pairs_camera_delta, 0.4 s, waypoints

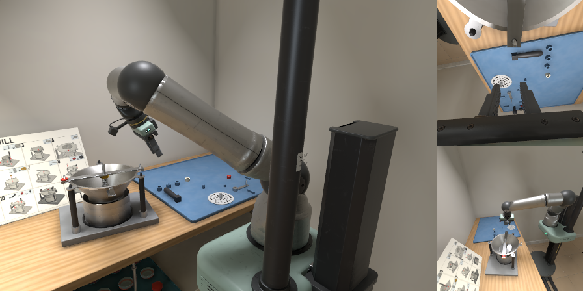R -220 21 1043, 35 79 50, -57 -25 78, 32. Base. Camera 567, 2 -96 -29

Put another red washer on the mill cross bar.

position x=+113 y=-11 z=+93 rotation rx=-3.4 ry=+19.0 rz=+12.9 | base forward=+0 left=+0 turn_left=+0.0
